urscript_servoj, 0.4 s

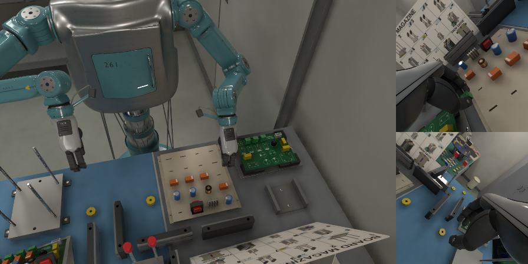R joints 82 47 -77 130 49 -91 78, 445 -157 197, 0 0 -100, 100 0 0, 34, tips 15 23 124, 21 71 125, 4 71 125. L joints 12 39 -15 121 24 -79 31, 448 284 52, 0 0 -100, -100 -1 0, 9, tips 16 -35 124, 24 -60 125, 7 -59 126. Torso joints 362. Base. Camera 1000 47 892, -63 16 -76, 23 97 1
servoj([1.4306, 0.8221, -1.3484, 2.2722, 0.8505, -1.5928, 1.3694]) # right
rq_move(165) # right
set_thumb([0.015, 0.023, 0.124]) # right
set_index([0.021, 0.071, 0.125]) # right
set_middle([0.004, 0.071, 0.125]) # right
servoj([0.2033, 0.6817, -0.2574, 2.1166, 0.4144, -1.3814, 0.5361]) # left
rq_move(230) # left
set_thumb([0.016, -0.035, 0.124]) # left
set_index([0.024, -0.060, 0.125]) # left
set_middle([0.007, -0.059, 0.126]) # left
set_torso([0.362])
set_base([0.000, 0.000, 0.0000])

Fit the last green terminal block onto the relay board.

servoj([1.4327, 0.8216, -1.3471, 2.2737, 0.8526, -1.5958, 1.3699]) # right
set_thumb([0.016, 0.022, 0.125]) # right
set_middle([0.004, 0.071, 0.126]) # right
servoj([-0.1641, 0.8601, 0.0681, 2.2699, 0.5847, -1.2566, 0.5037]) # left
rq_move(255) # left
set_thumb([0.016, -0.046, 0.120]) # left
set_index([0.023, -0.055, 0.123]) # left
set_middle([0.006, -0.053, 0.123]) # left
